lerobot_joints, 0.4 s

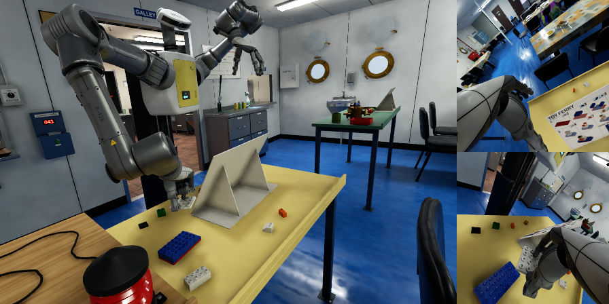R joints 60 95 -124 89 -15 58 30, 336 -529 161, -3 9 -100, -13 99 9, 20, tips 16 25 122, 18 75 124, 7 48 69, -11 45 62. L joints 122 44 -81 114 -87 78 -94, 432 -42 542, -9 5 -99, -97 21 10, 104, tips 9 10 133, 25 -112 135, 6 -113 135, -11 -113 131. Torso joints 820. Base. Camera 683 -1054 477, -32 91 -27, 95 31 -8
{"right_j1.pos": 60.3, "right_j2.pos": 95.5, "right_j3.pos": -124.2, "right_j4.pos": 88.6, "right_j5.pos": -15.3, "right_j6.pos": 57.6, "right_j7.pos": 30.0, "right_grip.pos": 20, "right_thumb_x.pos": 15.5, "right_thumb_y.pos": 25.1, "right_thumb_z.pos": 122.0, "right_index_x.pos": 17.6, "right_index_y.pos": 75.3, "right_index_z.pos": 123.6, "right_middle_x.pos": 6.6, "right_middle_y.pos": 48.2, "right_middle_z.pos": 69.5, "right_ring_x.pos": -10.8, "right_ring_y.pos": 45.4, "right_ring_z.pos": 62.3, "left_j1.pos": 121.6, "left_j2.pos": 44.1, "left_j3.pos": -80.9, "left_j4.pos": 114.5, "left_j5.pos": -86.9, "left_j6.pos": 78.5, "left_j7.pos": -94.5, "left_grip.pos": 100, "left_thumb_x.pos": 8.8, "left_thumb_y.pos": 9.9, "left_thumb_z.pos": 133.1, "left_index_x.pos": 24.9, "left_index_y.pos": -112.5, "left_index_z.pos": 134.8, "left_middle_x.pos": 6.5, "left_middle_y.pos": -112.6, "left_middle_z.pos": 135.3, "left_ring_x.pos": -11.4, "left_ring_y.pos": -113.2, "left_ring_z.pos": 131.3, "t1.pos": 820.3, "forward.pos": 0.0, "left.pos": 0.0, "turn_left.pos": 0.0}

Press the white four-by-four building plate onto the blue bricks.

{"right_j1.pos": 43.2, "right_j2.pos": 90.7, "right_j3.pos": -120.4, "right_j4.pos": 85.4, "right_j5.pos": 7.4, "right_j6.pos": 48.4, "right_j7.pos": 18.3, "right_grip.pos": 5, "right_thumb_x.pos": 15.5, "right_thumb_y.pos": 29.9, "right_thumb_z.pos": 121.0, "right_index_x.pos": 18.1, "right_index_y.pos": 70.8, "right_index_z.pos": 122.4, "right_middle_x.pos": 6.6, "right_middle_y.pos": 48.2, "right_middle_z.pos": 69.4, "right_ring_x.pos": -10.7, "right_ring_y.pos": 44.6, "right_ring_z.pos": 62.8, "left_j1.pos": 121.5, "left_j2.pos": 44.1, "left_j3.pos": -80.9, "left_j4.pos": 114.5, "left_j5.pos": -86.9, "left_j6.pos": 78.4, "left_j7.pos": -94.6, "left_grip.pos": 100, "left_thumb_x.pos": 8.8, "left_thumb_y.pos": 9.9, "left_thumb_z.pos": 133.1, "left_index_x.pos": 24.9, "left_index_y.pos": -112.5, "left_index_z.pos": 134.8, "left_middle_x.pos": 6.5, "left_middle_y.pos": -112.5, "left_middle_z.pos": 135.3, "left_ring_x.pos": -11.4, "left_ring_y.pos": -113.2, "left_ring_z.pos": 131.3, "t1.pos": 820.4, "forward.pos": 0.0, "left.pos": 0.0, "turn_left.pos": 0.0}
